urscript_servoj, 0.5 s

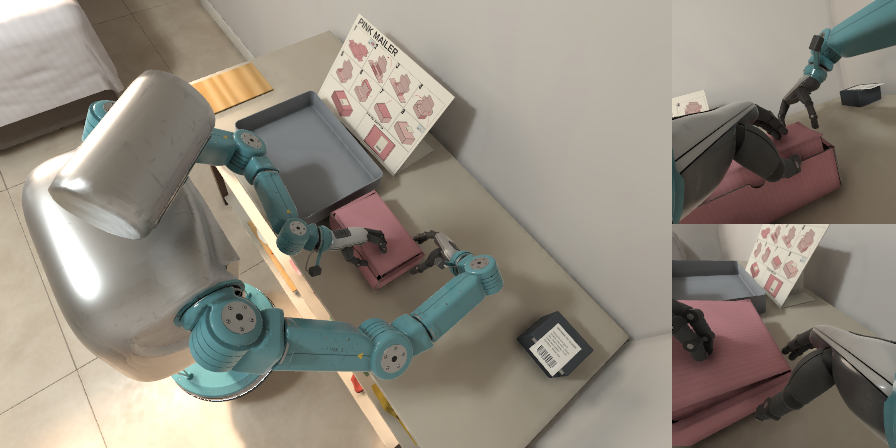R joints 65 35 -37 53 90 -85 -25, 574 -265 874, -41 34 -85, 76 64 -11, 86, tips 15 -4 125, 22 97 126, 4 97 125. L joints 63 -4 -92 97 -13 -75 108, 452 -205 894, 35 -53 -77, -90 4 -44, 43, tips 19 -28 121, 21 -86 125, 5 -87 125. Torso joints 263. Base. Camera 114 -394 1767, 32 32 -89, 81 -57 9
servoj([1.1322, 0.6147, -0.6435, 0.9237, 1.5754, -1.4762, -0.4430]) # right
rq_move(26) # right
set_thumb([0.015, -0.004, 0.125]) # right
set_index([0.022, 0.097, 0.126]) # right
set_middle([0.004, 0.097, 0.125]) # right
servoj([1.1031, -0.0687, -1.5991, 1.6922, -0.2188, -1.3037, 1.8790]) # left
rq_move(140) # left
set_thumb([0.019, -0.028, 0.121]) # left
set_index([0.021, -0.086, 0.125]) # left
set_middle([0.005, -0.087, 0.125]) # left
set_torso([0.263])
set_base([0.000, 0.000, 0.0000])

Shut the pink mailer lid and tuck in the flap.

servoj([1.1410, 0.6103, -0.6438, 0.9064, 1.5757, -1.4804, -0.4518]) # right
rq_move(27) # right
servoj([1.0687, -0.0812, -1.6012, 1.6494, -0.2470, -1.2837, 1.8748]) # left
rq_move(86) # left
set_thumb([0.015, -0.007, 0.124]) # left
set_middle([0.004, -0.085, 0.125]) # left
set_torso([0.261])
set_base([0.000, 0.000, -0.0003])
